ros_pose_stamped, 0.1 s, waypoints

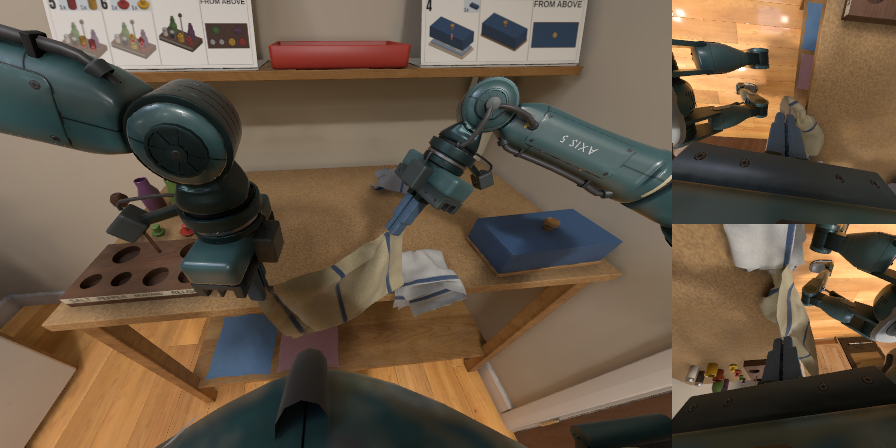R 394 -142 212, -11 46 -88, -97 -25 -1, 2. L 293 80 209, 1 0 -100, 99 -15 1, 2. Base. Head -6 41. Camera 113 -8 476, 75 -7 -66, -10 -100 0
right_pose: {position: {x: 0.3945, y: -0.1416, z: 0.2118}, orientation: {x: -0.766, y: 0.594, z: 0.191, w: 0.152}}
right_gripper: {position: 0.0018}
left_pose: {position: {x: 0.2930, y: 0.0801, z: 0.2087}, orientation: {x: 0.759, y: 0.651, z: 0.003, w: 0.004}}
left_gripper: {position: 0.0019}
base: {forward: 0.0000, left: 0.0000, turn_left: 0.000}
head: {pan: -0.099, tilt: 0.722}

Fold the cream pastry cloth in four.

right_pose: {position: {x: 0.3945, y: -0.1420, z: 0.2116}, orientation: {x: -0.767, y: 0.593, z: 0.191, w: 0.151}}
right_gripper: {position: 0.0000}
left_pose: {position: {x: 0.2927, y: 0.0806, z: 0.2085}, orientation: {x: 0.762, y: 0.648, z: 0.004, w: 0.003}}
left_gripper: {position: 0.0000}
base: {forward: -0.0002, left: 0.0000, turn_left: 0.000}
head: {pan: -0.096, tilt: 0.722}
